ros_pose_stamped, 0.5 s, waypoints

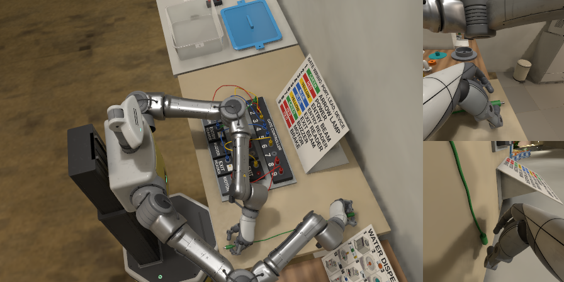R 805 -336 849, 77 1 -64, 4 100 6, 18, tips 16 27 122, 17 75 124, 7 47 80, -11 44 71. L 314 -335 847, -65 -2 -76, -1 100 -2, 18, tips 16 -27 122, 17 -75 124, 7 -47 80, -11 -43 72. Base. Camera 319 -890 2399, 2 56 -83, 97 -22 -13
right_pose: {position: {x: 0.8049, y: -0.3360, z: 0.8485}, orientation: {x: 0.030, y: 0.905, z: 0.022, w: 0.423}}
right_gripper: {position: 0.0176}
right_thumb: {thumb_x: 0.0158, thumb_y: 0.0269, thumb_z: 0.1219}
right_index: {index_x: 0.0172, index_y: 0.0747, index_z: 0.1239}
right_middle: {middle_x: 0.0066, middle_y: 0.0468, middle_z: 0.0802}
right_ring: {ring_x: -0.0108, ring_y: 0.0438, ring_z: 0.0714}
left_pose: {position: {x: 0.3143, y: -0.3349, z: 0.8473}, orientation: {x: -0.002, y: -0.939, z: 0.012, w: 0.344}}
left_gripper: {position: 0.0177}
left_thumb: {thumb_x: 0.0158, thumb_y: -0.0270, thumb_z: 0.1223}
left_index: {index_x: 0.0173, index_y: -0.0746, index_z: 0.1238}
left_middle: {middle_x: 0.0069, middle_y: -0.0472, middle_z: 0.0800}
left_ring: {ring_x: -0.0107, ring_y: -0.0433, ring_z: 0.0716}
base: {forward: 0.0000, left: 0.0000, turn_left: 0.000}

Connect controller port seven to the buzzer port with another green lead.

right_pose: {position: {x: 0.8066, y: -0.3356, z: 0.8455}, orientation: {x: 0.031, y: 0.905, z: 0.021, w: 0.423}}
right_thumb: {thumb_x: 0.0156, thumb_y: 0.0260, thumb_z: 0.1221}
right_index: {index_x: 0.0170, index_y: 0.0743, index_z: 0.1238}
right_middle: {middle_x: 0.0065, middle_y: 0.0469, middle_z: 0.0802}
right_ring: {ring_x: -0.0108, ring_y: 0.0439, ring_z: 0.0720}
left_pose: {position: {x: 0.3134, y: -0.3341, z: 0.8432}, orientation: {x: -0.001, y: -0.940, z: 0.012, w: 0.342}}
left_gripper: {position: 0.0180}
left_thumb: {thumb_x: 0.0155, thumb_y: -0.0263, thumb_z: 0.1225}
left_index: {index_x: 0.0173, index_y: -0.0749, index_z: 0.1237}
left_middle: {middle_x: 0.0069, middle_y: -0.0472, middle_z: 0.0801}
left_ring: {ring_x: -0.0107, ring_y: -0.0433, ring_z: 0.0717}
base: {forward: 0.0002, left: -0.0001, turn_left: 0.000}
